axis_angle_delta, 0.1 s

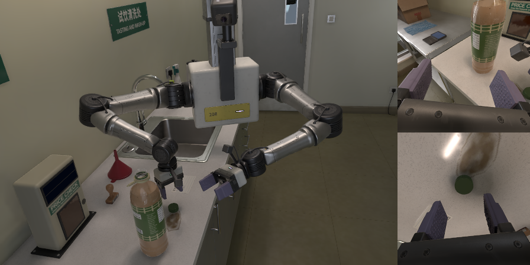R 419 -284 89, 0 0 -100, 50 -87 0, 60. L 584 -147 193, 42 -89 -18, -89 -36 -27, 94. Base. Camera 1380 -227 777, -90 6 -43, 11 99 -8

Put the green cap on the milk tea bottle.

right position: 0.0 0.0 0.0
left position: 0.0 -2.7 -2.4; rotation: -0.68 0.29 0.67 9.7
base: 0.0 0.0 0.0
